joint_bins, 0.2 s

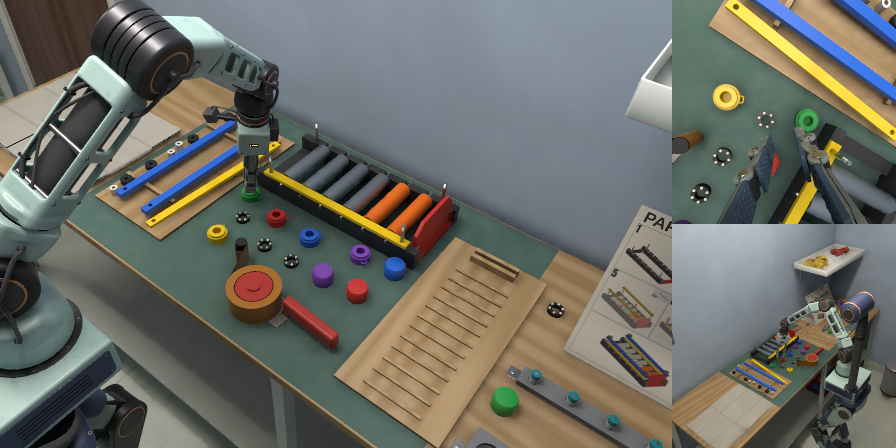R joints 25 41 36 97 -16 45 57, 561 60 108, 4 20 -98, 68 71 17, 29. Torso joints 371. Base. Camera -100 -663 924, 57 42 -70, 61 -79 2

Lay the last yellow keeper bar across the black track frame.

135 127 143 141 124 119 111 54 128 128 128 128
